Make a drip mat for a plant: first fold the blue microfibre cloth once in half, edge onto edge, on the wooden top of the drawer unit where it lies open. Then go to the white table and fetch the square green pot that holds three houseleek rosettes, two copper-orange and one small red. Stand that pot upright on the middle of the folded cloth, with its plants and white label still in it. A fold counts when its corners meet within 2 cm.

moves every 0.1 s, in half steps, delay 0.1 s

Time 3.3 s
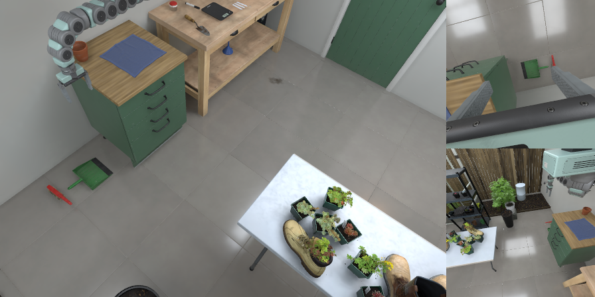C556 R338776510500600500437500422110e366694557

hold
B495502500
B483506500
B469510500
B460513500
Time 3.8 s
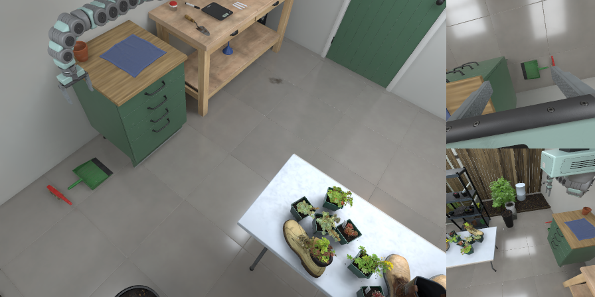C556 R342776504500600500437500422110e370694551

B461513500
B472510500
B488504500
hold
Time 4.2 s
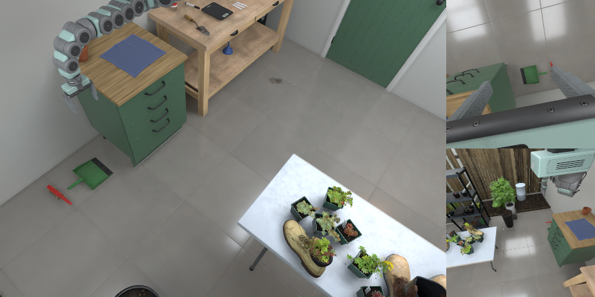C556 R349776493500600500437500422110e377694539

hold
hold
hold
hold
R504508520500508500460
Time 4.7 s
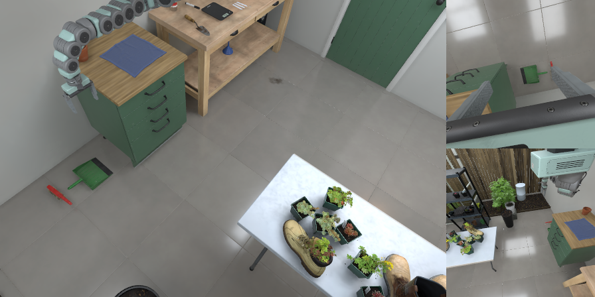C556 R349776494500600500437500422110e377694540

R507516538500514500460
R507516541500514500460
R506512527500510500500
R506510521500506500460e511524518
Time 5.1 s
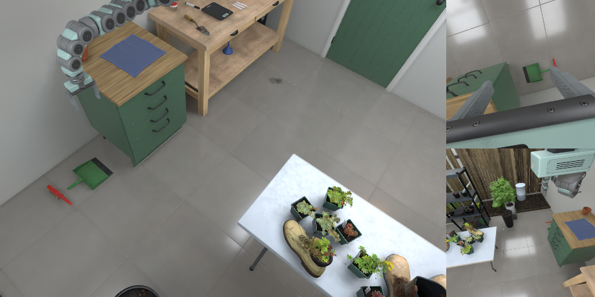C556 R350778500500600500431500427096e378696547

R504510520500506500460e523544510
R504504514499508501468e537556495
R497500513499508501500e551562478
R504510525501510499500e556562470
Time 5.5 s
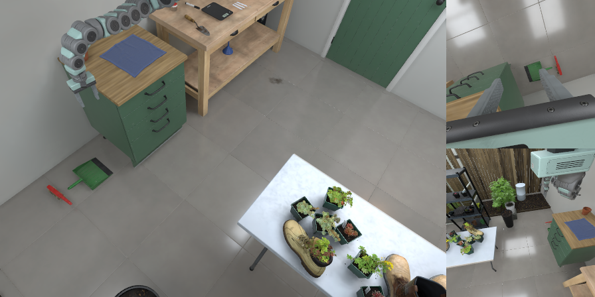C556 R350779504499600499428499431060e386706547

R509520535503512497500e547548480
R509518535503510500500e535528491
R505516539501514501500e542528489
R508522558501522501500e554536484
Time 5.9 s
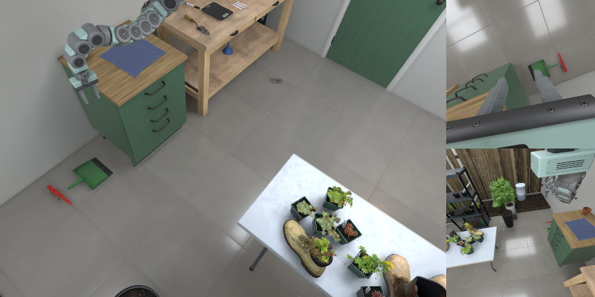C556 R352782510500600499422499437051e395714544

R514532574503528500500e560540486
R518538591503532500500
R521542604503538500500
R522546611503540500500
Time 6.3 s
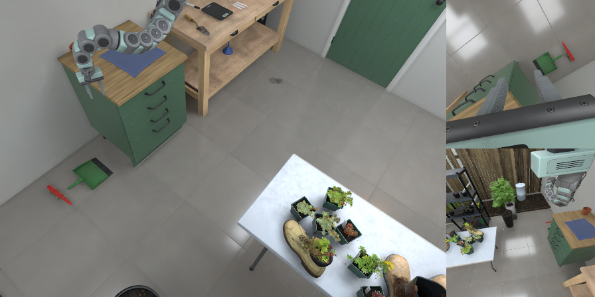C556 R354789527500600499411500455051e407722543

R521542606503538500500
R521540604503538500500
R521540609503540500500e523548526
R525540613501542501500e518550534
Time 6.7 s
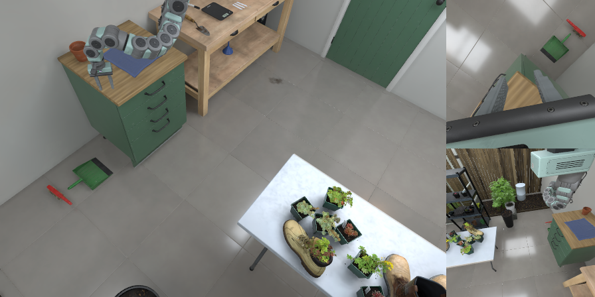C556 R359798549501600499402501482051e413730548

R528538616501544501500
R533536614503544500500
R535534614503542500500
R538532614503542500500
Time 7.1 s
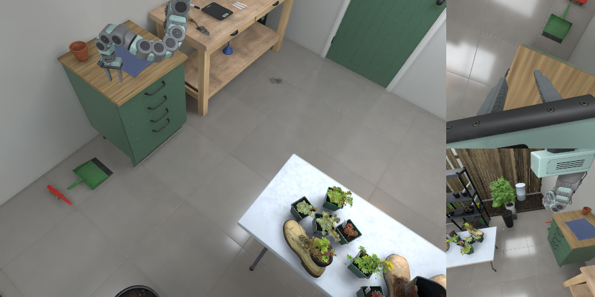C556 R366806574500600499401501514051e417738557

R538528614501540501500e508518542
R542528615501538501500e505512542
R545526612503536500500e498506541
R548524612503538500500e496510547
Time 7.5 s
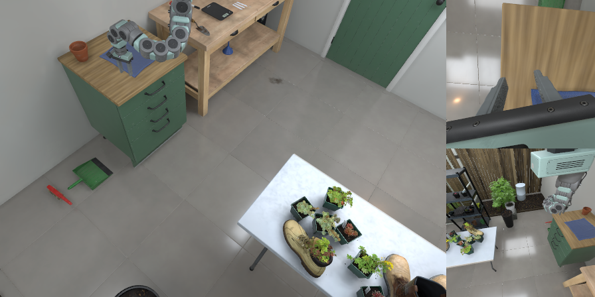C556 R375813598500600499409500542051e418741566

R552522610501536499500e496518553
R554520611500536500500e494520558
R555518610501536501500
R561518610501536499500
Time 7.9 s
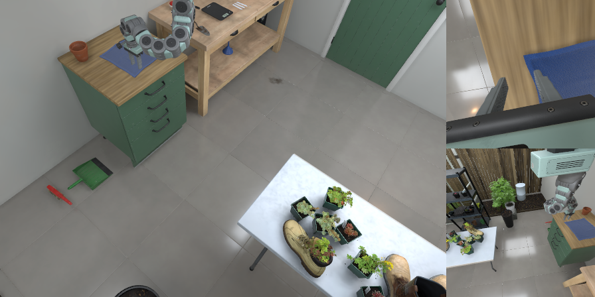C556 R386817621500600499424500564051e417745578

R560516607501536499500e483512568
R558514610503536500500e479508572
R559516608503536500500
R561516610501536499500
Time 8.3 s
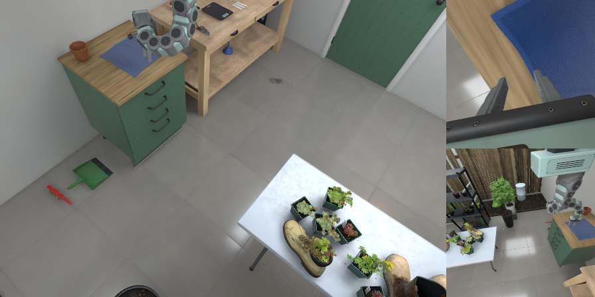C556 R399821644500600499443500582051e413748594

R561516610500536500500
R559516605500536500500e489508597
R557514601503534500500e486494594
R549512589503530500500e494496585
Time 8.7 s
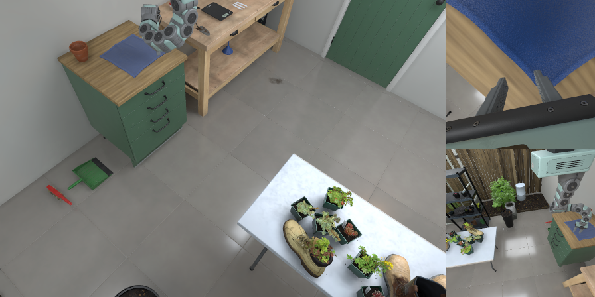C556 R412825666500600499466501594051e411750615

R537508570503524500500
R524504542500514500500
R508502518500506500500
R503500505
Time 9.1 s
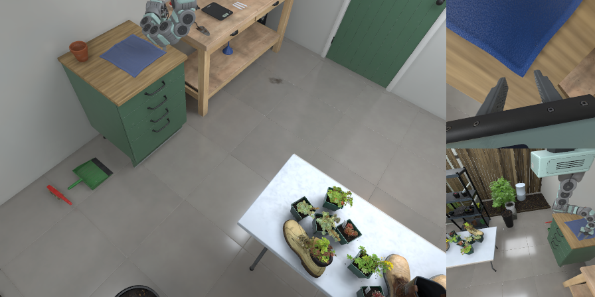C556 R419826679500600499480501598051e411751625

hold
hold
R497520495
R497538492500498500500
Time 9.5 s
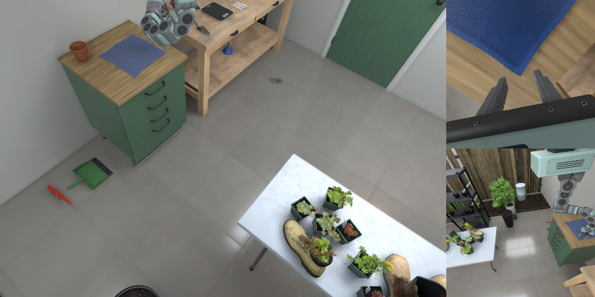C556 R419827679500600500481500598051e412752625

R498542490
R497536497
R497532497
R500528497
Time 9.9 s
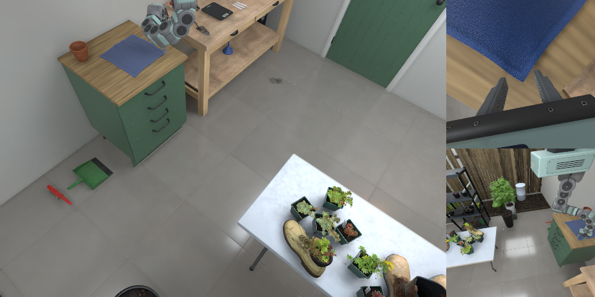C556 R418835678500600499480501598051e413755624

R503516500
R501506501
hold
hold
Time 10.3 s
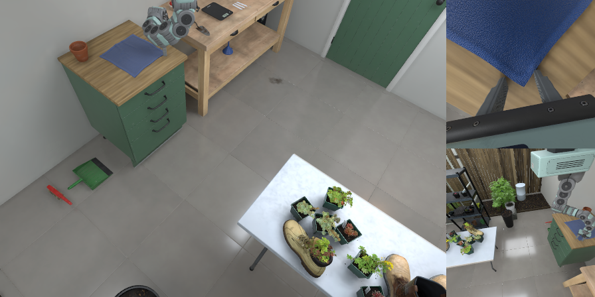C556 R418838678500600500480500598050e413756624

R500504500
R500508500
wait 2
R501504499500500500492
R501500499500500500490
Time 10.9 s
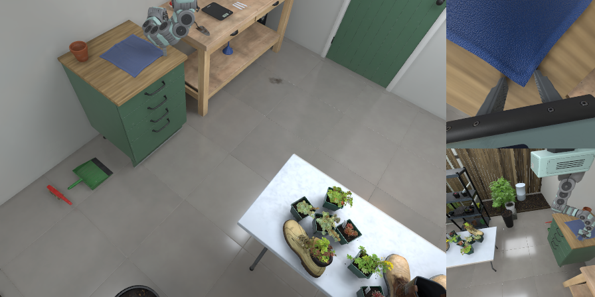C556 R418838678500600500480500598050e413756623

R501500499499500499490
hold
R501502501499500499490
R503502500500500500490
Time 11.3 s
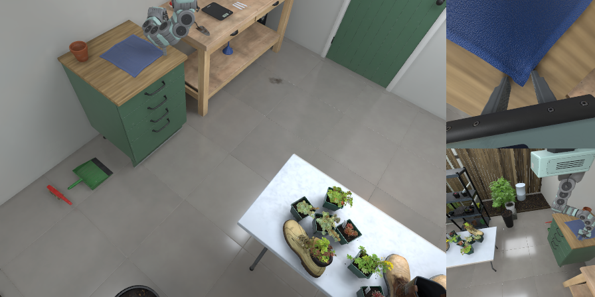C556 R418838677500600500480500598040e413756624

R501500499500500500490
R501502499500500500490
hold
R500502500500500500490
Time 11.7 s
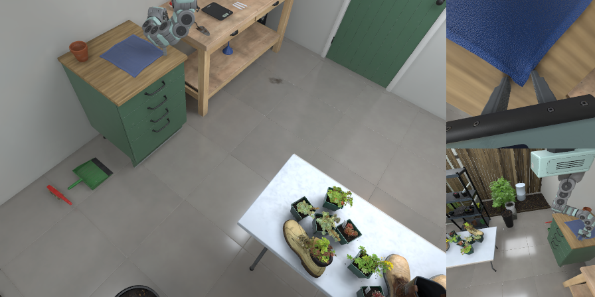C556 R418838678500600500480500598034e413756623

R501502499500500500490
R501500499499500499490
R500500500499500499490
R500502500500500500490
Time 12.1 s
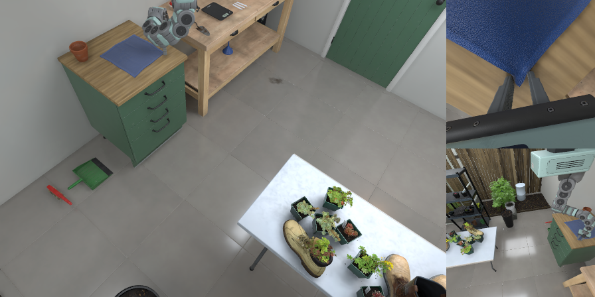C556 R418838678500600500480500598020e413756624

R500502500500500500490
R500502500500500500490
R500502500500500500490
hold
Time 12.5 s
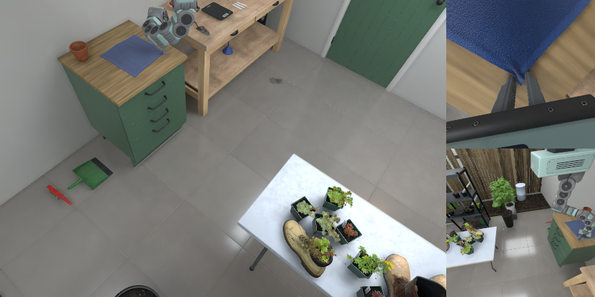C556 R418838678500600500480500598016e413756624

R501502499500500500494
R501502499500500500495
R501502499500500500495
R501500499499500499495
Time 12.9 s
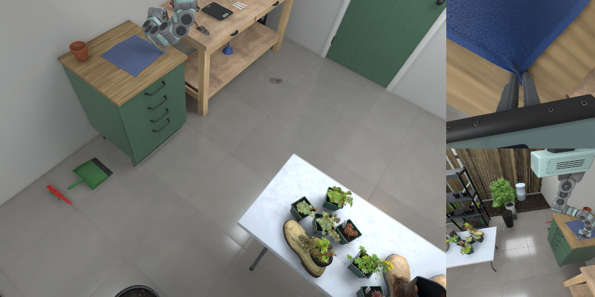C556 R418838678499600500480500598011e413756623

hold
R500502500
hold
hold
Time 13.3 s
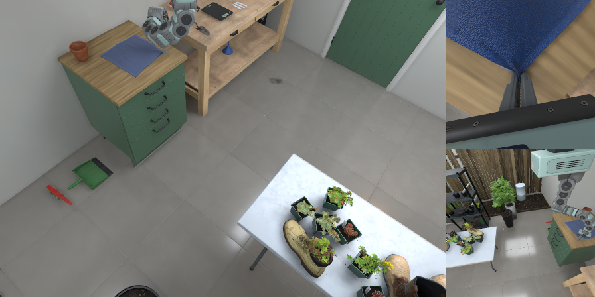C556 R418838678500600500480500598005e413756624

hold
R499502499500500500490
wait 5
R500498497500498500500
R494482492500492500500
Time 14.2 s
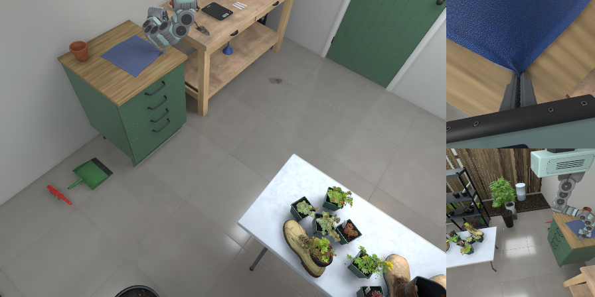C556 R418838678500600500480500598005e413756623

R484462485500484500500
R472440478500474500500
R463428467499466499500e471460469
R454434462499456499500e467454462
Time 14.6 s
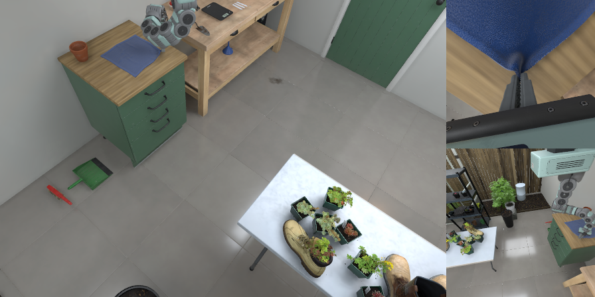C556 R414828674500600501467499594004e410750618

R445448454499446499500e469462459
R443460450499440499500
R441466446497438500500
R443474444499438501500
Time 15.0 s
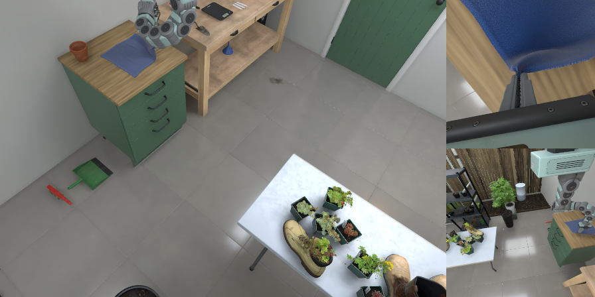C556 R403818665500600500434500575004e406745609

R445480441499438501500e490484451
R450488439500438500500e491484450
R451494441500440500500
R455506436499440499500
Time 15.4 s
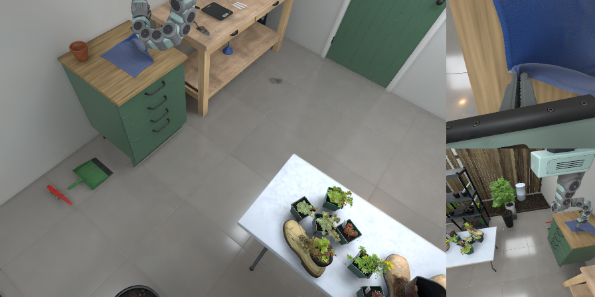C556 R392814652500600500408500540004e405743598

R455514436497440500500
R458524439499442501500
R463530446500448503500
R472528456500460500500
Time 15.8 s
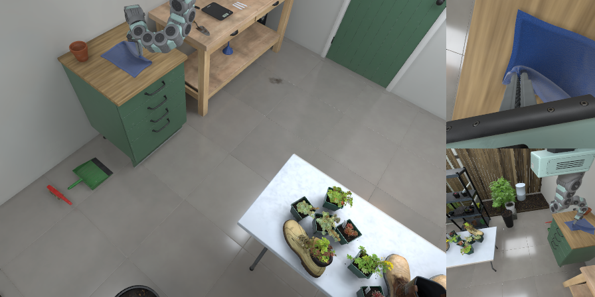C556 R383818639501600500400501498004e407745590

R480520471500472500500
R489512485499484501500
hold
hold
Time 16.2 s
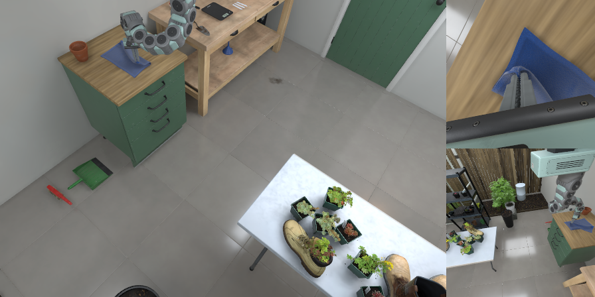C556 R380822634500600499402500481004e408747588

hold
hold
hold
R491502486
R481508470
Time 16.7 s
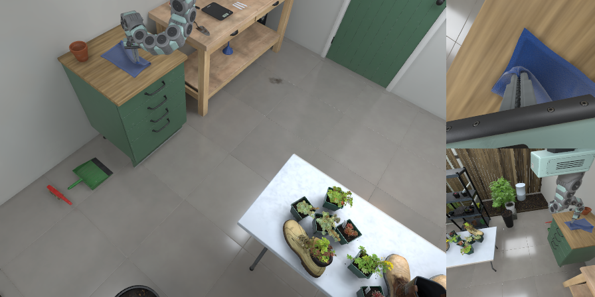C556 R379822633500600499402500481004e408747587

R486526461501498501500e516514476
R498544463e526526480
R505548473e523524486
R502540483500500500522e514518493
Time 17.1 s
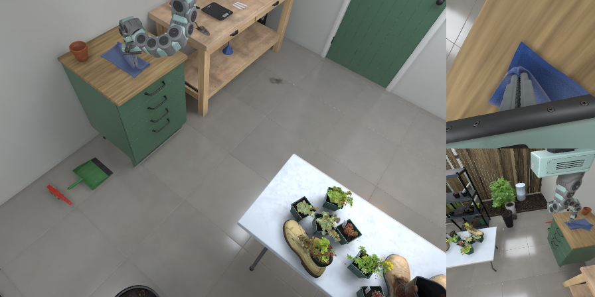C556 R378829626500600500402500481004e411750583

R501524493
R500508497
hold
hold
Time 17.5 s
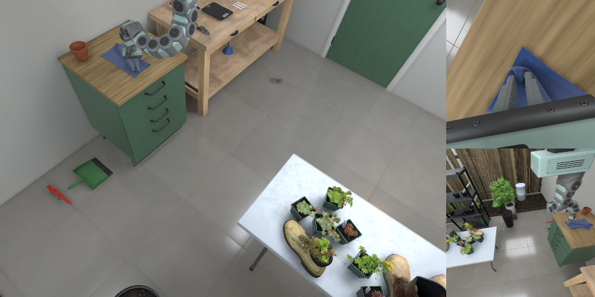C556 R378832625500600500402500481026e412752583

hold
R501496501500500500524
R503480505
R505464515500502500500
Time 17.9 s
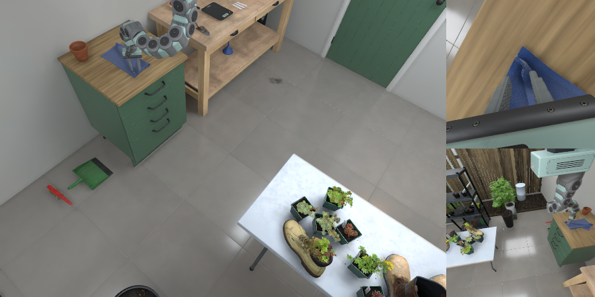C556 R378831625500600500402500481044e412751583

R500456543500512500500
R489460573500522500500
R479478599500534500500
R474498611500540500500
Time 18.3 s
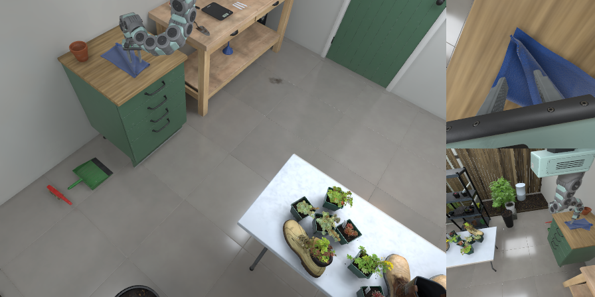C556 R376823639500600500400500496050e405749593

R471504621500542500500
R469504619500544500500
R469506617500544500500
R467506615500544503500
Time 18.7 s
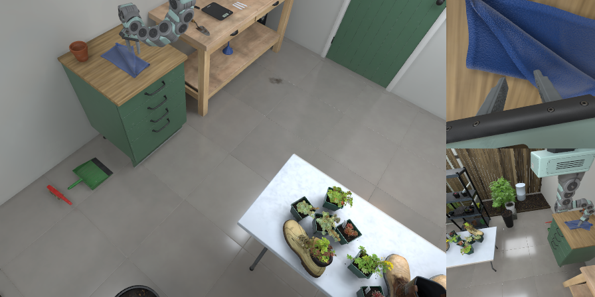C556 R370825664501600500404501527050e396749617

R470506612500542503500
R472504604500538503500
R478504579500530503500
R483502552500520503500
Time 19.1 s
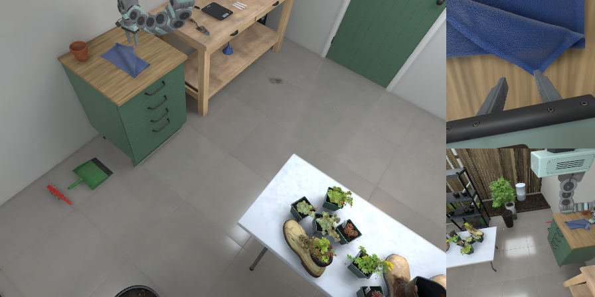C556 R365826685501600500415501552050e395748640

R489502522500510503500
hold
hold
hold
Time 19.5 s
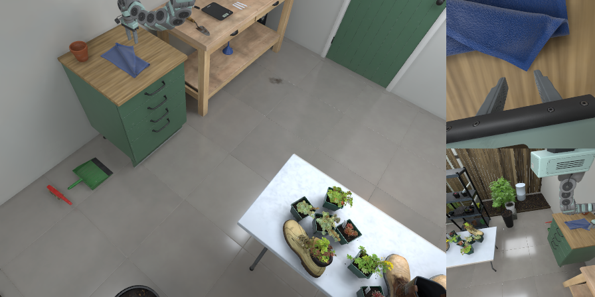C556 R364826688500600499417500556050e395747644

R500500500
R494510500500498500500
R484528497501494499500
R481540494500494500500
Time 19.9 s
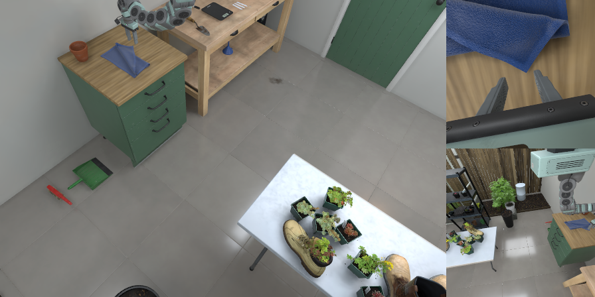C556 R362829688500600500416500554050e395748645

R485542492500496500500
R493538499
R496534496499498501500
R499524499499498501460
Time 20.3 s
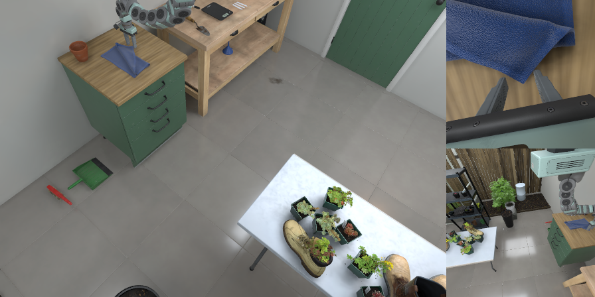C556 R360837687501600500415501553050e396751648

R497512500501498501460
R499502499501500501490
R500502497500500500490
R501502499500500500490
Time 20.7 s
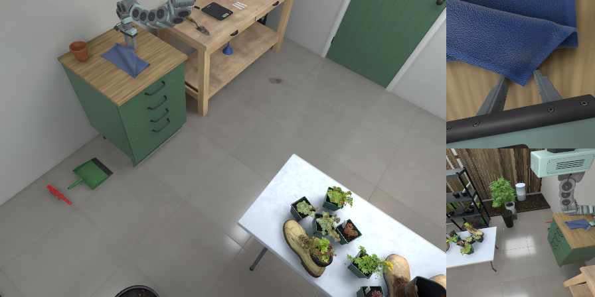C556 R360838687500600500415500552043e396751648

R501502499500500500490
R501504499500500500490
R500502500500500500490
R501502499500500500490
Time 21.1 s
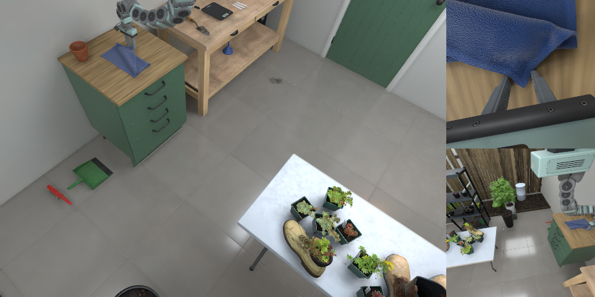C556 R360838687500600500415500552040e396751648

hold
R501502499500500500490
R500502500500500500490
R500502500500500500490
